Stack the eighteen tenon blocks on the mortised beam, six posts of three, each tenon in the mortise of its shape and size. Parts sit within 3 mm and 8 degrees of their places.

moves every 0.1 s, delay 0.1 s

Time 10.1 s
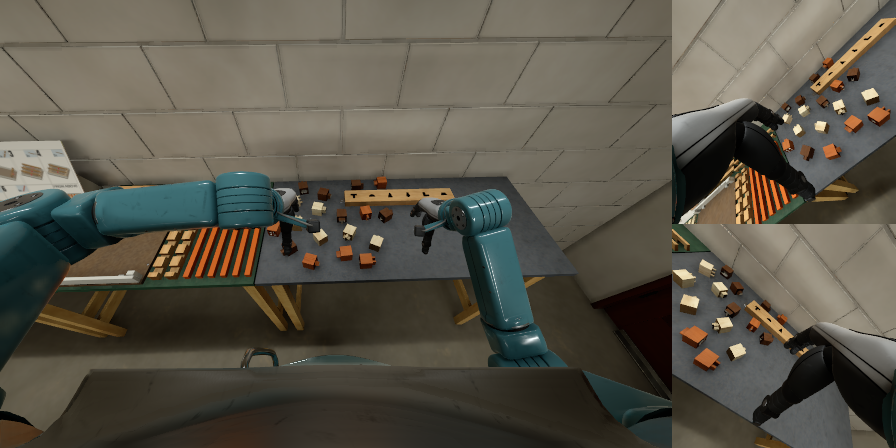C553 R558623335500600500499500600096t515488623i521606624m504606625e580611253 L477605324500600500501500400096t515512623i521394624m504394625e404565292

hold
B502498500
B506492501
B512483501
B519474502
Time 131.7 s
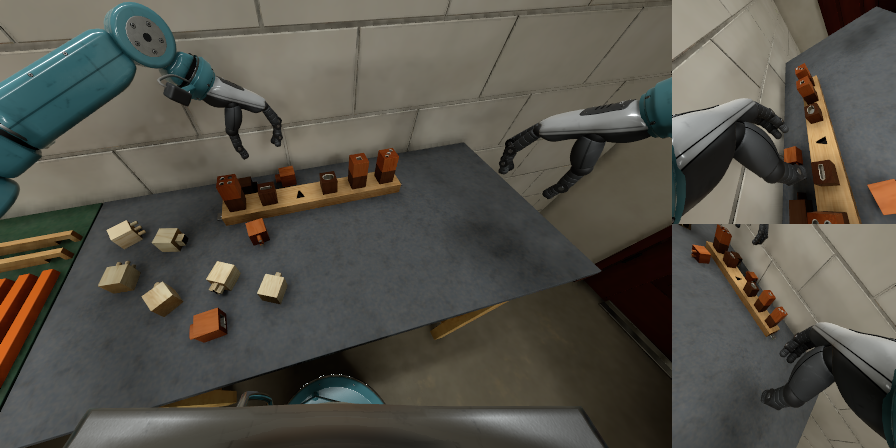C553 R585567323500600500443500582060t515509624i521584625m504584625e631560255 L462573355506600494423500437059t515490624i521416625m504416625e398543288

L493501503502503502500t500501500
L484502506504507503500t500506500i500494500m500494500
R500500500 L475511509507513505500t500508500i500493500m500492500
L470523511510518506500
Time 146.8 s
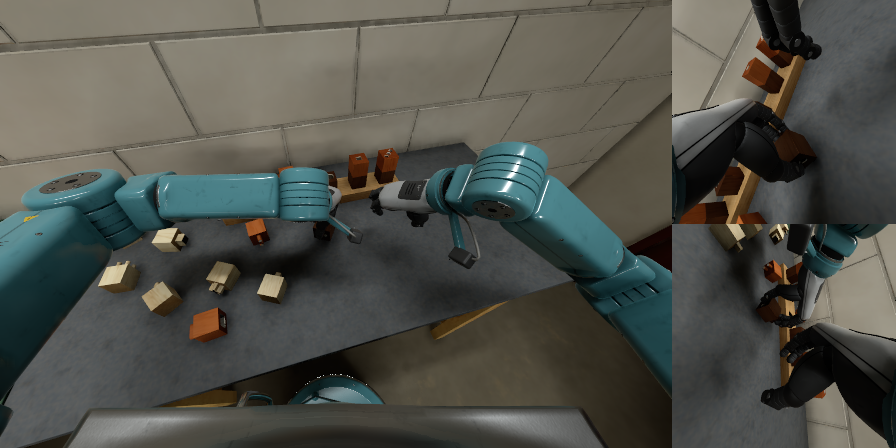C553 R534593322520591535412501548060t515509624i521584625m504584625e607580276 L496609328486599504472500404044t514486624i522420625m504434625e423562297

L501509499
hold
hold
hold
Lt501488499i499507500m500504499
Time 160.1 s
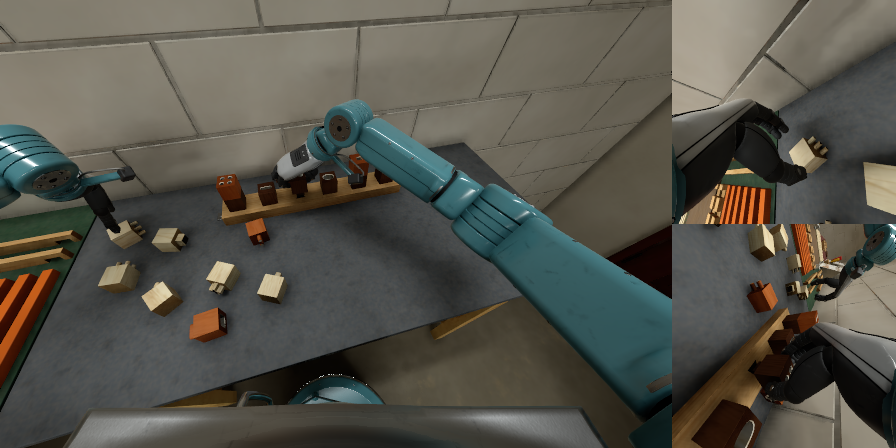C553 R478599355488586549404502473034t516521624i520570625m504570625e561569298 L379598325488598488570500428060t515491625i521416626m504416626e370546247

hold
R500501500
hold
R500500500
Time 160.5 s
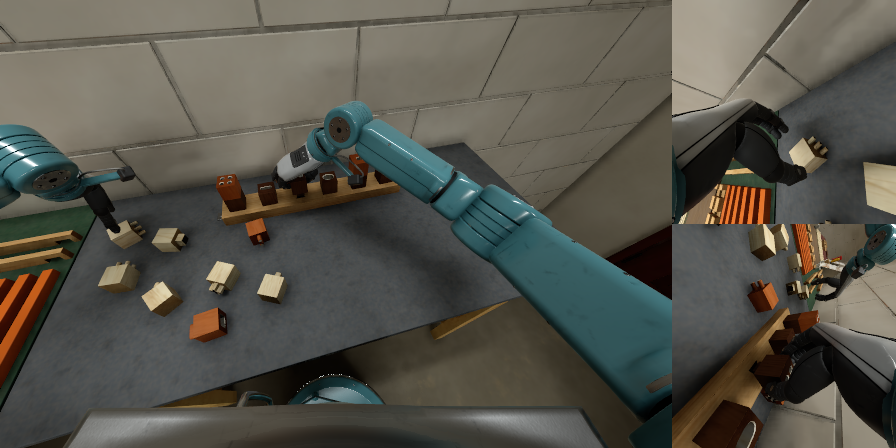C553 R478599355488586549404502473034t515521624i521570625m504570625e561569298 L379598325488598488570500428060t515491625i521416626m504416626e370546247

hold
hold
R500502500500500501500
R499504500501500501500
R500505500
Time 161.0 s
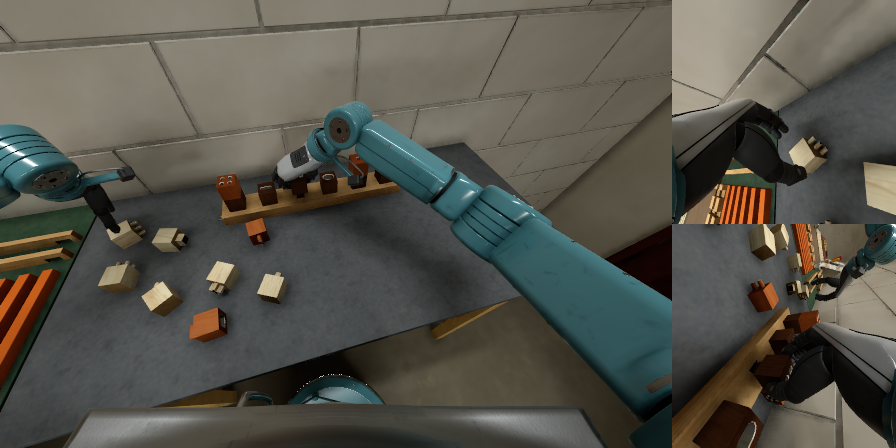C553 R478599355488586549404502473034t515521624i521570625m504570625e561569298 L379598325488598488570500428060t515491625i521416626m504416626e370546247

R500505500
R500506500
R500507500
R500508500
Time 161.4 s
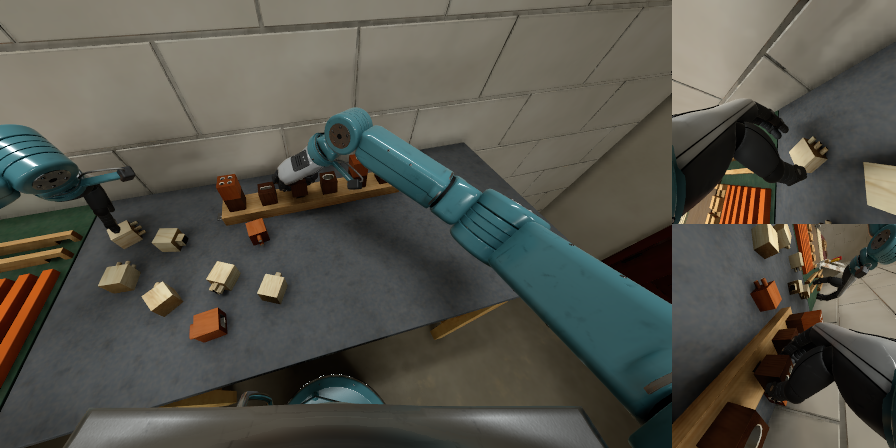C553 R478601355487586550404501473034t515521624i521570625m504570625e561570298 L379598325488598488570500428060t515491625i521416626m504416626e370546247

R500508500
hold
hold
hold
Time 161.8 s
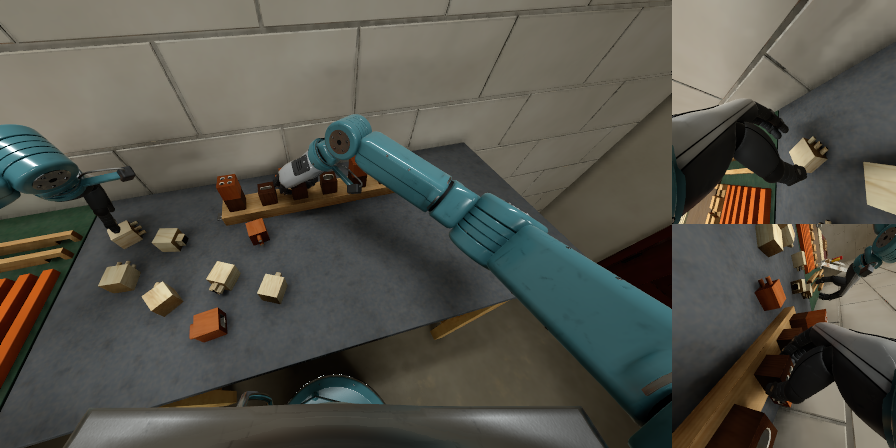C553 R478604355487586550404501473034t515521624i521570625m504570625e561572297 L379598325488598488570500428060t515491625i521416626m504416626e370546247

Rt501514497i500491498m500495499 L499508499t500495500i500505500m500505500
R500502500500500500500t500501500i500500501m500499500 L499517498
Rt500499500i500501500m500501500 L498522498t500495500i500505500m500505500
Rt500499500i500502500m500502500 L498522498t500496500i500505500m500506500
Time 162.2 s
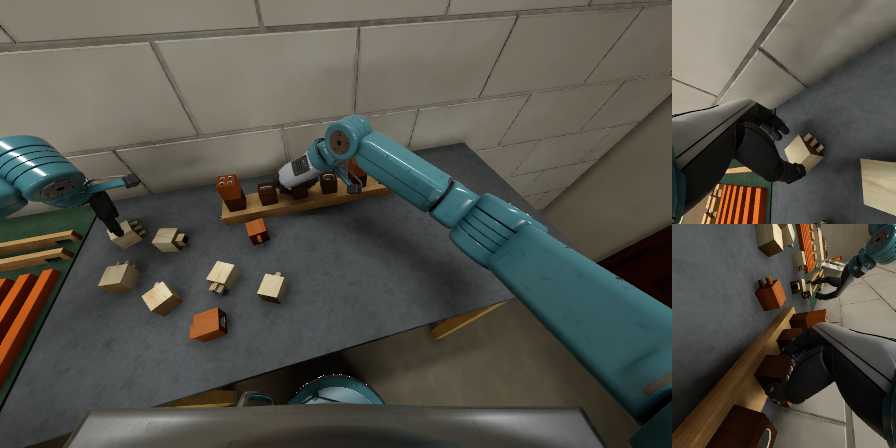C553 R478604355487586550404501473037t514519625i521571626m504571626e561572297 L378604324488598487570500428051t515486625i521421626m504420626e370548247

R501501500t500499500i500502500m500503500 L498520498t500496500i500505500m500506500
R501498499t500498500i500503500m500503500 L498515498t500496500i500506500m500506500
R501491496t501493500i500508500m500508500 L499508499t500496500i500506500m500506500
R504483492500501500500t501495500 Lt500496500i500506500m500506500
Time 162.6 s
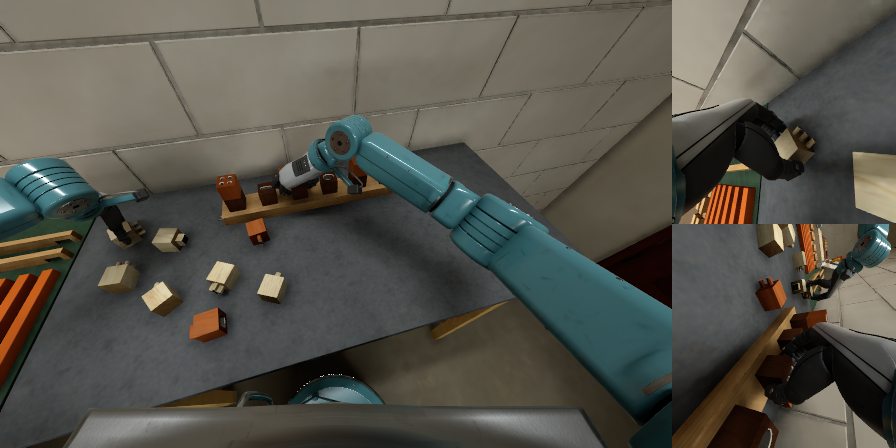C553 R478603354487586550404501473042t514517625i521573626m504574626e562572297 L377610324488598488570500429041t515482625i521426626m504426626e370549246

R514478487497503499500t501497500 Lt500495500i500506500m500506500
R527477484492505498500 Lt500495499i500503499m500502499
R540482484483510497500 L500496500t501485497i499509498m500504498
R548489485476514497500t500499500i500502500m500502500 L500492500t502475494i499514496m501507497
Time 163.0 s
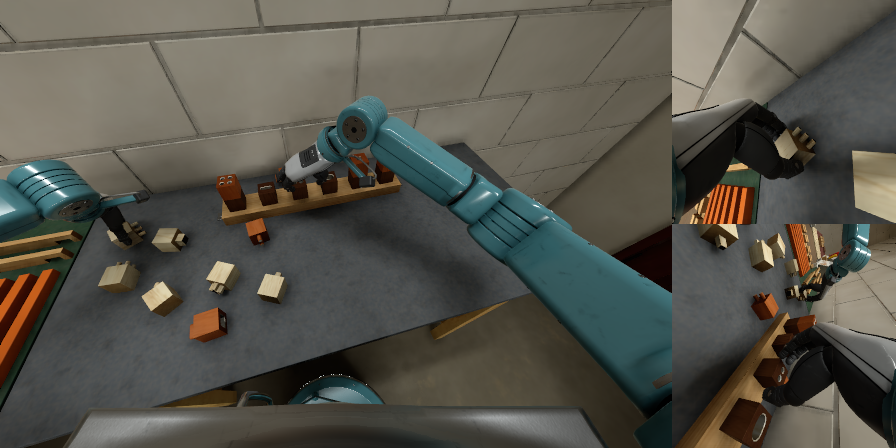C553 R486595349492590544402501479052t515513625i521580626m504580626e568570298 L377610324488598488570500428037t515481625i521430626m504430626e370549246

R545494488476514498500t500497500i500504500m500504500 L500486500t502473493i499516495m501508497
R537497492479512498500 L500483500t502473493i500518495m501510497
R526498495485509499500 L500484500500499500500
R516499497490506500500 L500486500
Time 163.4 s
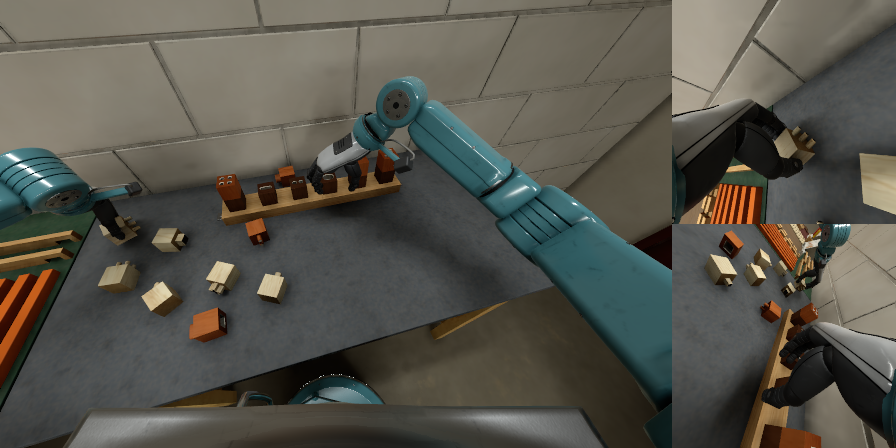C553 R504593343500599514400500497058t515511625i521583626m504584626e578568297 L377605324488598488570500428035t515480624i521430625m505430625e370548245

R508500498t500499500 L500492500t502473492m500510497
Le500497501
hold
hold
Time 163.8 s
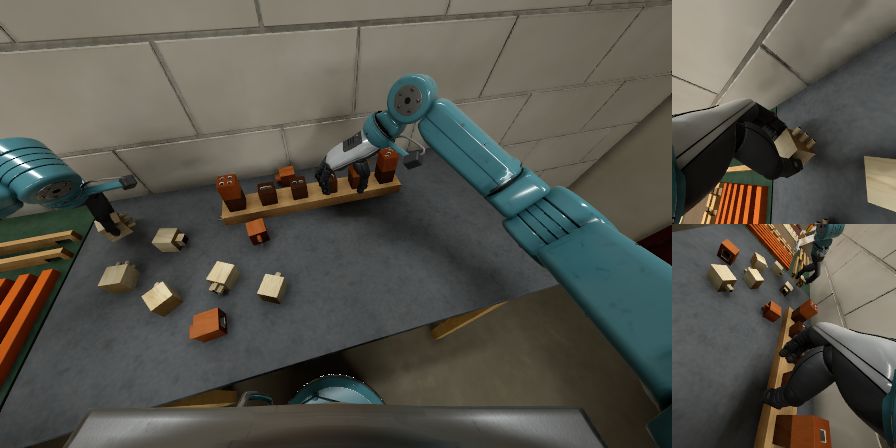C553 R507592342500600509400500501059t515510625i521584626m504584626e580568297 L377602324488598488570500429034t515479624i522431625m505430625e370546245

hold
R509500498497502500500 L508493500500502500500
R519500496493504500500 L518486499500504500500
R531500495486508501500e519498495 L533480499500510500500
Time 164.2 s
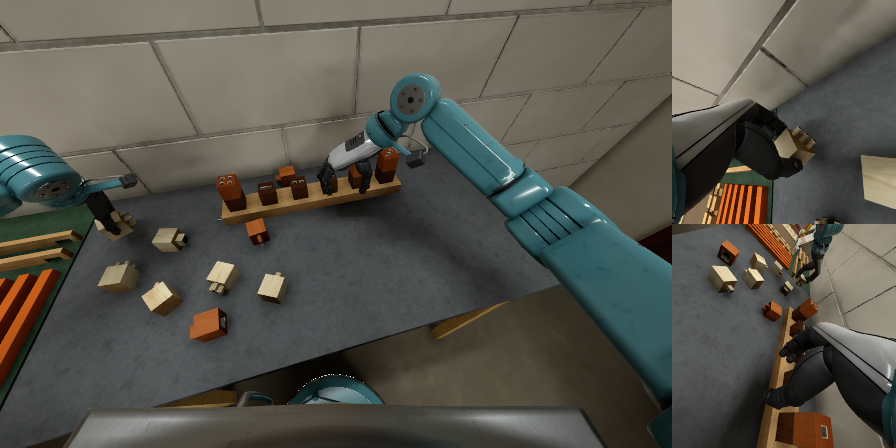C553 R509592342501600506400500503059t515510625i521584626m504584626e581568296 L380600324488598488569500428034t515479624i522431625m505430625e370546245

R539501493480512502500 L546478499500517500500
R545501493475515504500 L555480499500525500500
R548502492473516506500 L560483498500531500500t503473493
R547501492475515507500 L562487498500534500500e503497511
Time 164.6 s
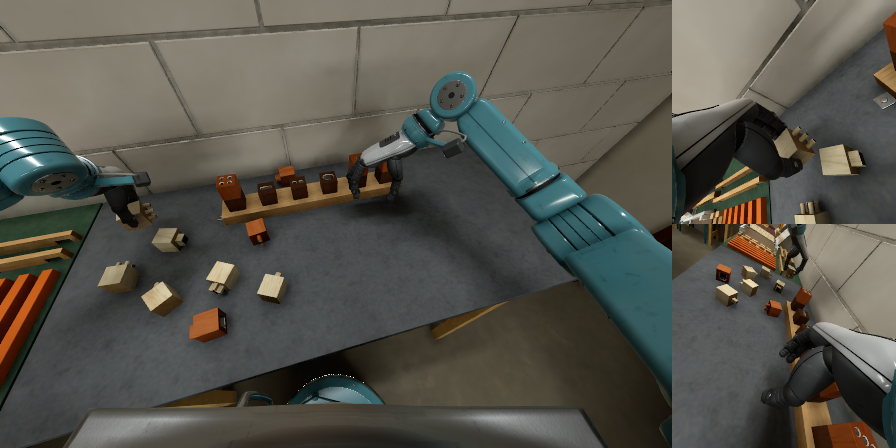C553 R526592338494597476402500521059t515510625i521584626m504584626e590568293 L399591323484598492546501411034t515479624i522431625m505430625e370546248

R542502492479512506500 L562490498500535499500
R532501493485508504500 L560493498499536499500
R522501495491505503500 L558496497499536500500
R511501498 L557498498500536499500
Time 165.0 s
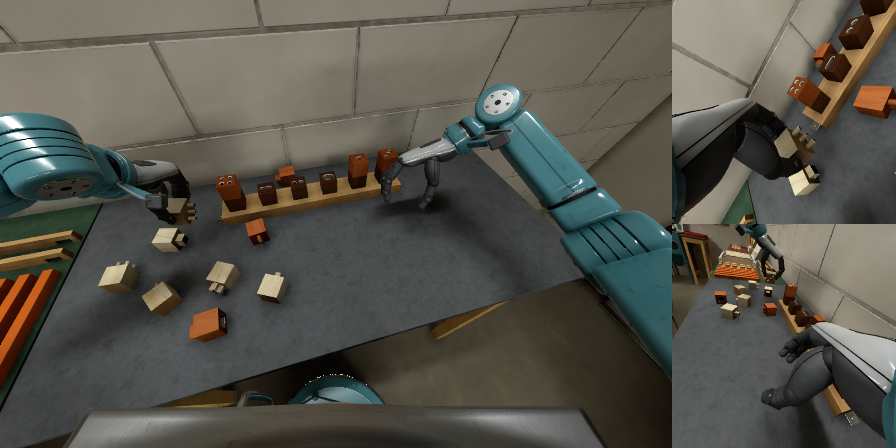C553 R541593334481586453407500536059t515510625i521584626m504584626e599570288 L425588323482598501495500400034t515480624i522431625m505430625e372546254

R504500499 L557499498500536499500
L556501498499536499500e513503525
L556502498499536499500e516503527
L556504499500536499500e519505529
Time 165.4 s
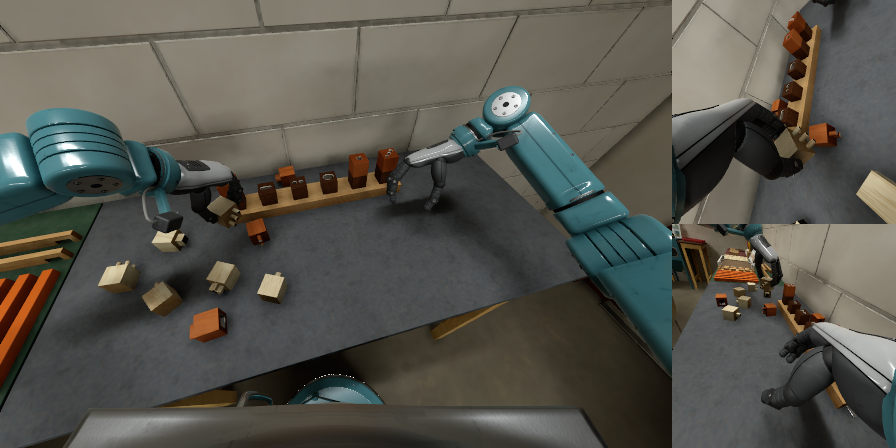C553 R543592333480585451407500537059t515510625i521584626m504584626e601571286 L449587322485598509446499416034t515480624i522431625m505430625e377547264

L556506498500536499500
L557508499500536500500
L558508499500536500500
L559511498500536499500t504473492
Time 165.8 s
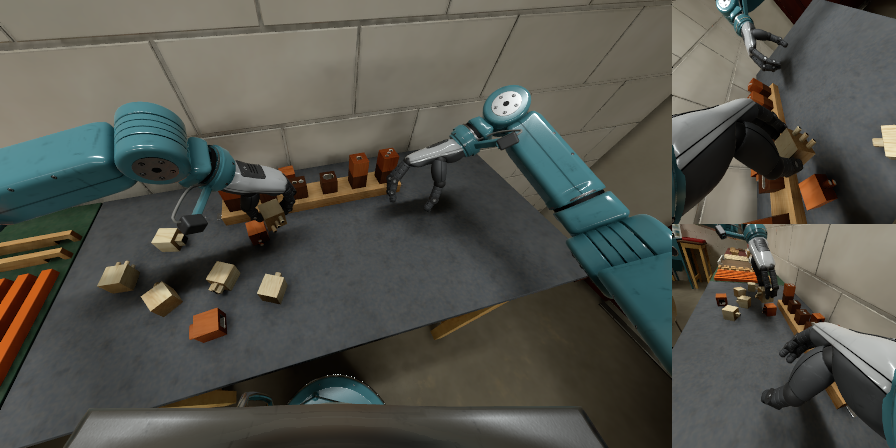C553 R543592333480585451407500537059t515510625i521584626m504584626e601571286 L477590322492599515408499461034t515480624i522431625m505430625e391551281

L559514499500535499500
L559519499500533499500
L559523499500530500500e553512526
L553526499500524500500e550512520
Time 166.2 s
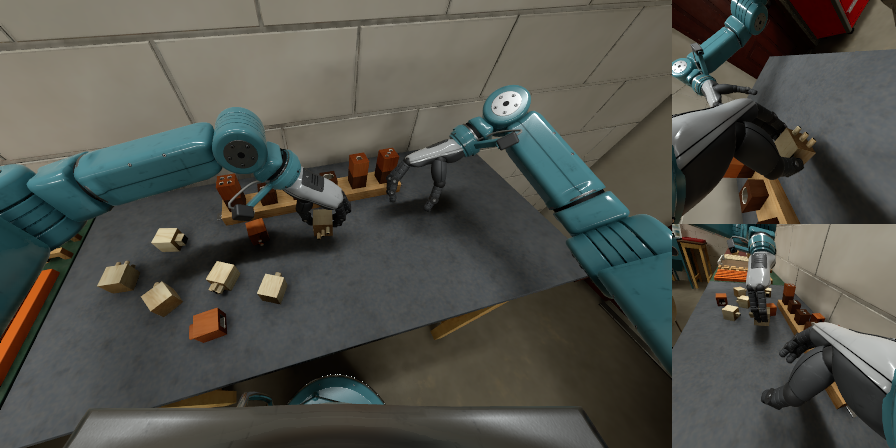C553 R543592333480585451407500537059t515510625i521584626m504584626e601571286 L502598321501599516400499509034t517479624i522430625m505431625e412556294

L544526499501517499500
L528525499501509499500
L513521500
R500500500 L504514500
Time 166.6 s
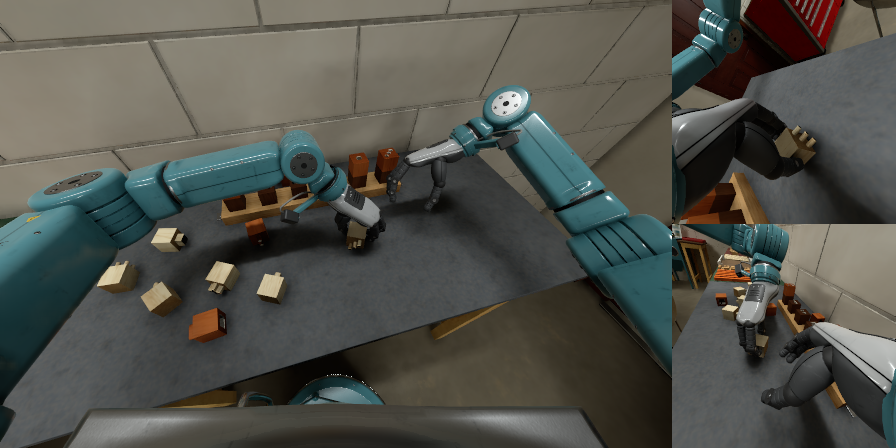C553 R543592333480585451407500537059t515510625i521584626m504584626e601571286 L515607321504599516403500525034t517479624i522430625m505431625e423561297

L501507500500500500500
L500503500
hold
hold
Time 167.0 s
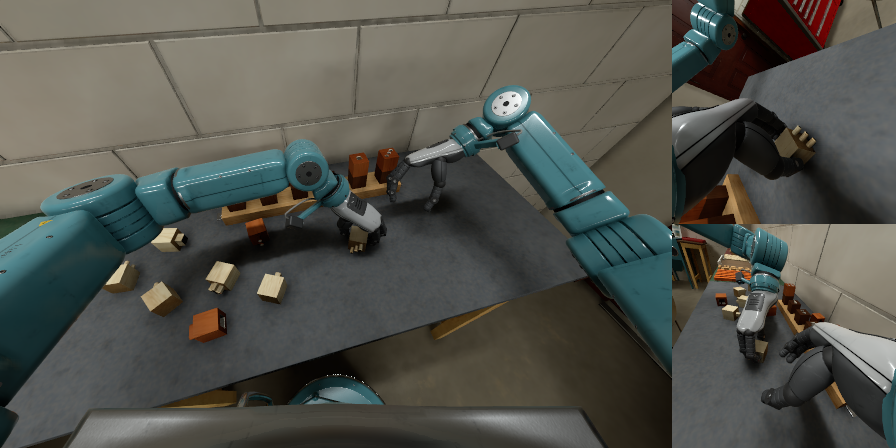C553 R543592333480585451407500537059t515510625i521584626m504584626e601571286 L516610321504599516403500525034t517479624i522430625m505431625e425563297

Lt501479495i499514496m500507498
L500499500t500493499i499505499m500503499
Lt500501500i500499500m500499500
Lt500501500i500499500
L500499500t500501500i500498500m500498500
L500497500t500502500i500498500m500497500
L499489499t500505500i500494500m500493500
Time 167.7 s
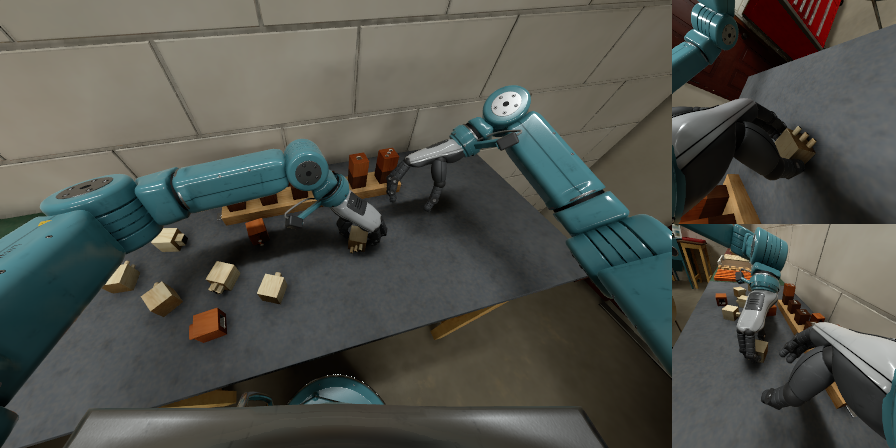C553 R543592333480585451407500537059t515510625i521584626m504584626e601571286 L516610321504599516403500525039t517482625i522428626m504428626e425563297

L498478498t499506500i500492500m500492500
L491466505501499500500t499503500
R498500500 L482459513503497500500
R490502500499499500500 L472460525505492499500e477476497
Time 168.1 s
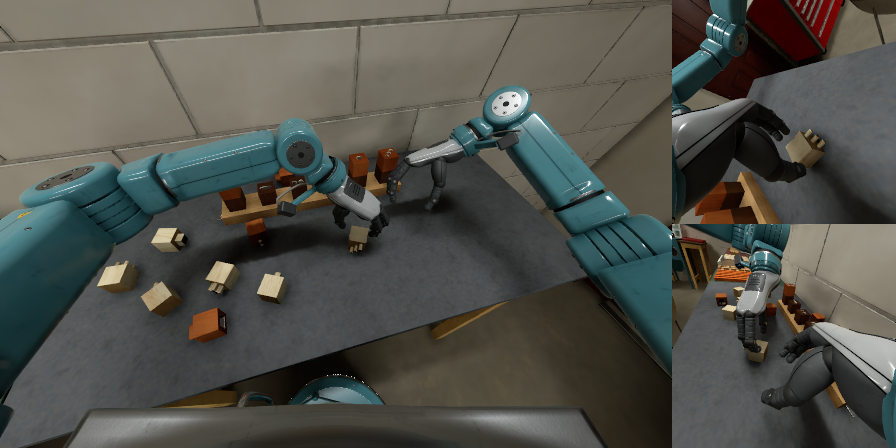C553 R543592333480585451407499537059t515510625i521584626m504584626e601571286 L512597323504598518403499523052t516487625i522420626m504420626e421556298

R480504500497498501500 L464466533507488498500t499501500i499498500m500498500e472479494
R467507501495496502500 L458475539509485498500t499507500i499493500m500493500e470485491
R457510501493493502500 L456484543510484499500t499511500i500489500m500488500
R456513498493493502500 L456493545511483500500t500510500
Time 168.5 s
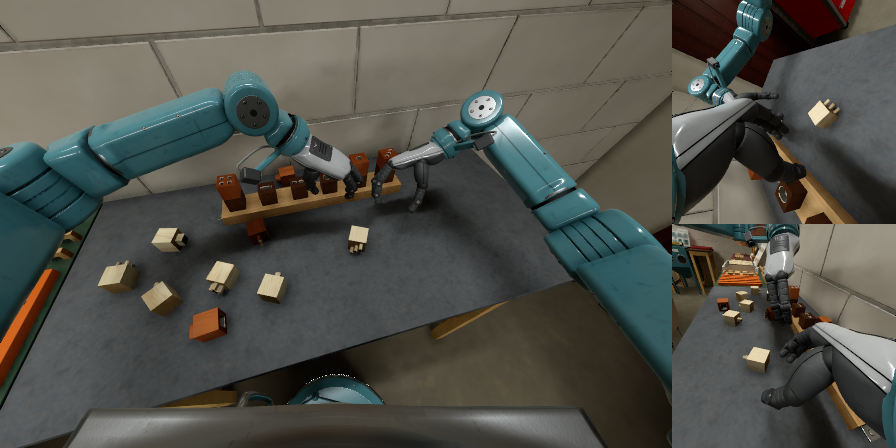C553 R530595333482581444405500531059t515510625i521584626m504584626e591572291 L495585340501595531400500503064t515492625i521414626m504414626e409550294

R461515495494495502500 L456501544511482501500
R474514494496497501500 L457510544511483501500
R486510495 L460517543510485502500
R495505497 L465525539508488502500
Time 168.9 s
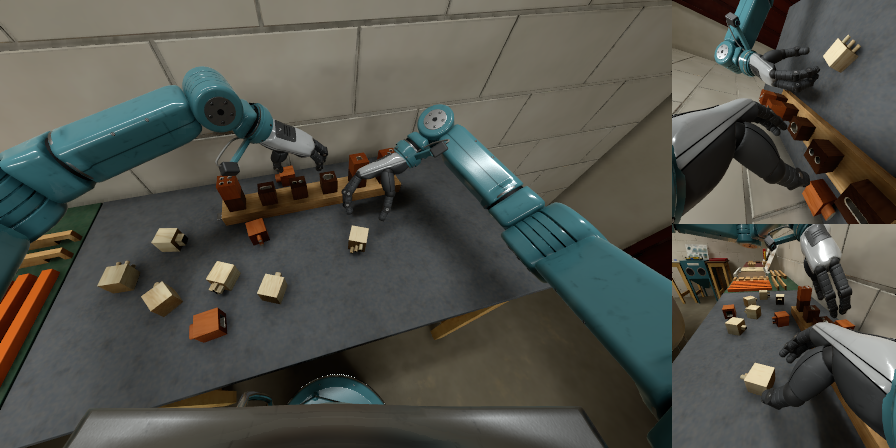C553 R518600331484577438403500526059t515510625i521584626m504584626e582574294 L477588359491589544402500479075t515498625i521409626m504408626e402551290

R499502499500500501500 L471528533506491502500
L480526523504495501500
L488520514e501505499
L495511506501499500500
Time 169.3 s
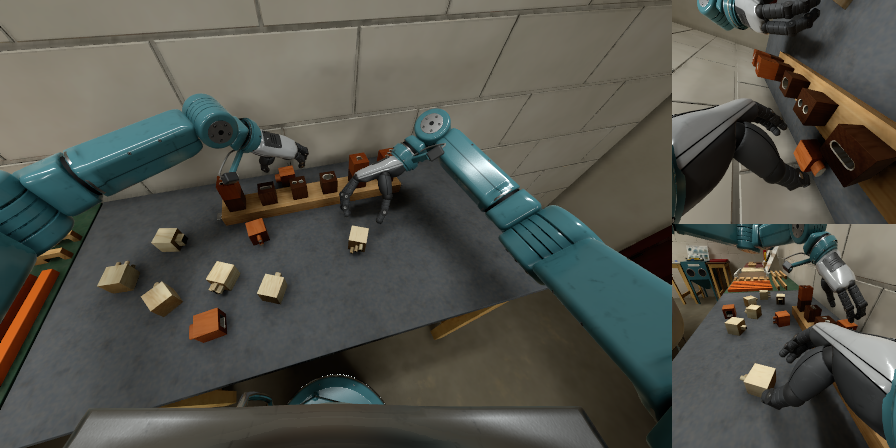C553 R518601330483577438403500526059t515510625i521584626m504584626e581574293 L467599369485587548404500470075t515498625i521409626m504408626e402556289

hold
hold
hold
R498507495500499500500t500503500i500498500m500497500
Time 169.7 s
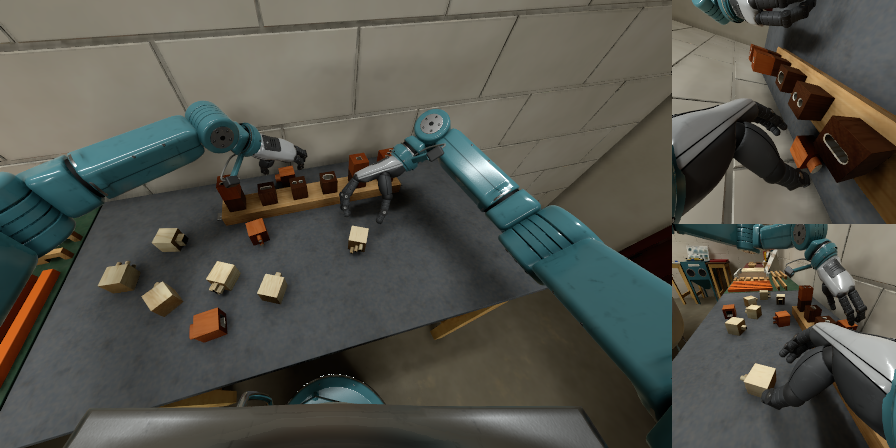C553 R518601330483577438403499526059t515510625i521584626m504584626e581574293 L467600370485587548405500470075t515498625i521409626m504408626e402556289

R497514490500498500500t500505500i500495500m500495500
R497518487500498500500m500495500
R497518487500498500500t500504500i500495500m500494500
R496516489500498500500t500504500i500495500m500494500
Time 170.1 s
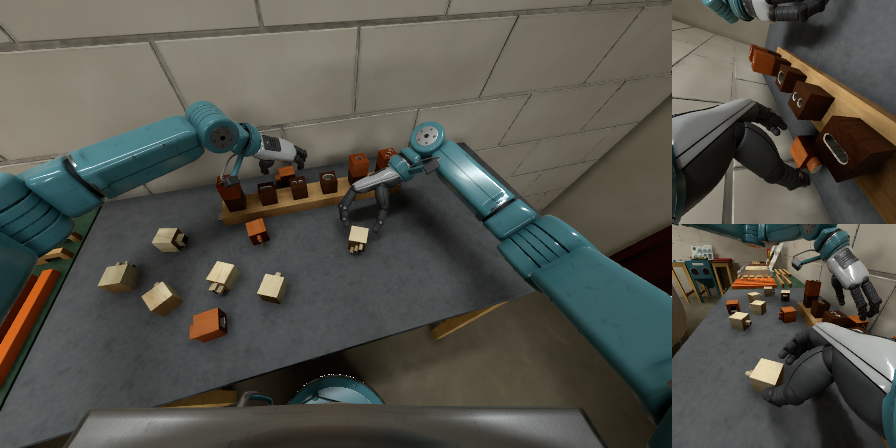C553 R517607326484577438403499524051t515514625i521579626m504579626e582578291 L467600370485587548405500470075t515498625i521409626m504408626e402556289

R497513491t500504500i500495500m500494500
R498507495500499500500t500504500i500494500m500494500
Rt500504500i500494500m500494500
Rt500504500i500494500m500494500
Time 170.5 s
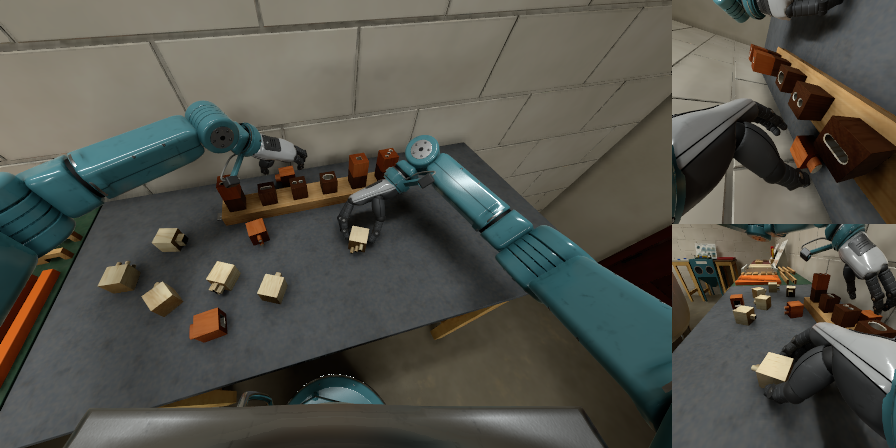C553 R516611323486577438402500522039t515518625i521572626m504572626e582581289 L467600370485587548405500470075t515498625i521409626m504408626e402556289

R500499500t499500500i500494500m500499500
R500496500t500506499i500496499m500498499e504496502
R501492500t501517497i499491498m500495498e504495502
R501487500t503527493i499486496m500492497e503495502
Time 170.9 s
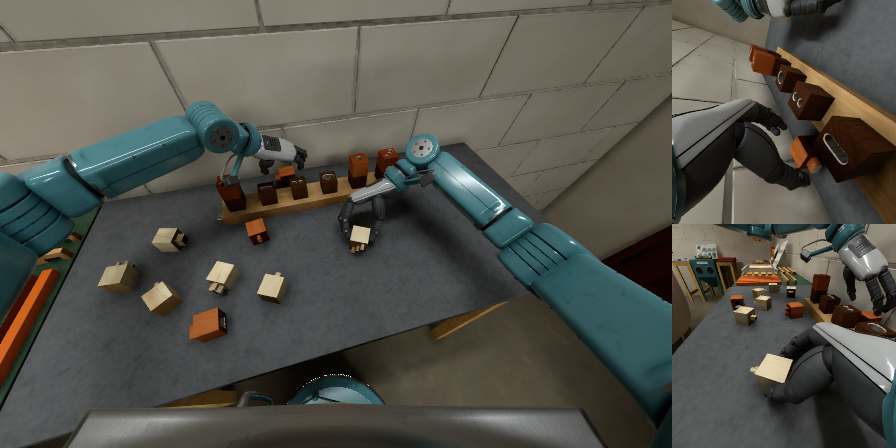C553 R516610323486577438402500522036t515519625i521569626m504570626e583580290 L467600370485587548405500470075t515498625i521409626m504408626e402556289

R500483500t503528492i499484495m500491497
R499483500t503528492i500482494m501489496
R500486500
R500492500
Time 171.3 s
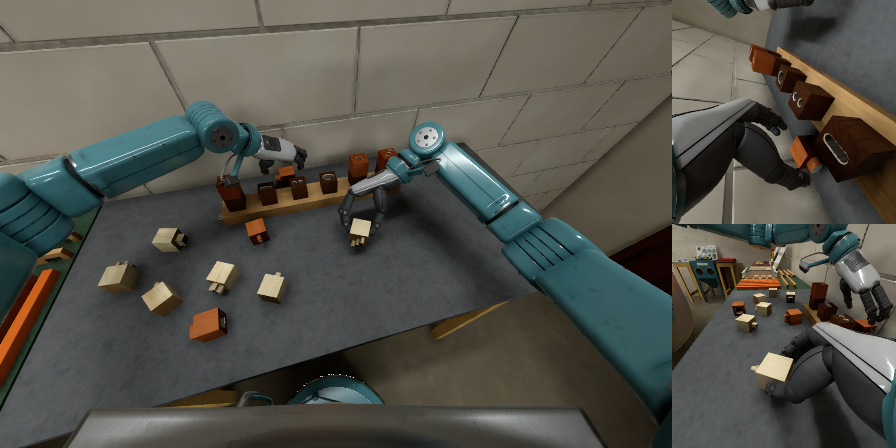C553 R516603323486577438402500522034t515520624i522569625m504570625e584578291 L467600370485587548405500470075t515498625i521409626m504408626e402556289

Rm500489497
hold
hold
R502491505502501500500
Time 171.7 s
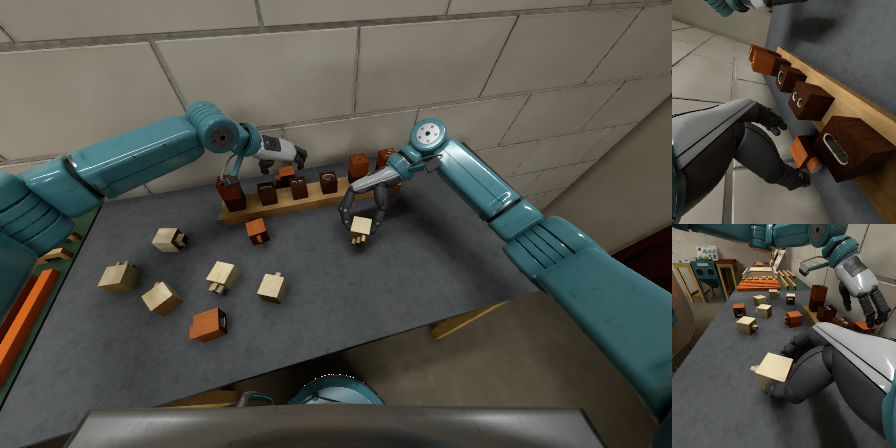C553 R516602323486577438402500522034t515520624i522569625m504569626e584578291 L467600370485587548405500470075t515498625i521409626m504408626e402556289

R505480510505504499500
R509470518513509496500
R511465523520514493500
R511465526524518490500 L500500500
